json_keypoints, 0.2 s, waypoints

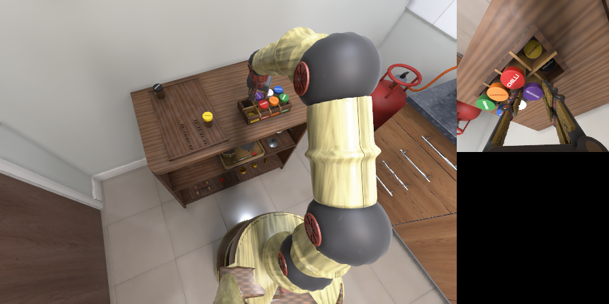R 712 36 841, 36 -13 -92, 36 93 1, 43. Camera 42 191 1535, 47 -1 -88, -2 -100 0
{"arm": {"points": [668.7, 51.2, 951.9, 700.6, 5.9, 840.8, 723.3, 65.2, 841.3]}}

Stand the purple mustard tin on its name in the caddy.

{"arm": {"points": [667.8, 51.2, 950.8, 698.3, 0.1, 840.0, 725.4, 70.8, 840.7]}}
